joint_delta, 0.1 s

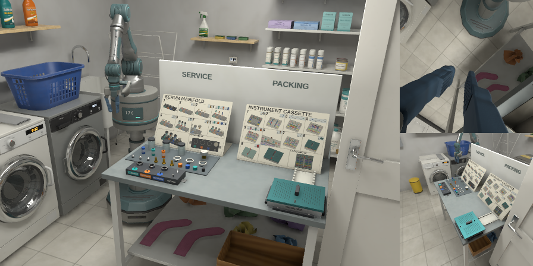R joints 9 22 129 0 29 -11, 428 -62 140, 0 0 -100, -5 100 0, 22. Torso joints 267. Base. Camera 2435 306 786, -93 7 -37, 7 100 2

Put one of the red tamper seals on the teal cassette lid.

R500500500499500501500 B451537483
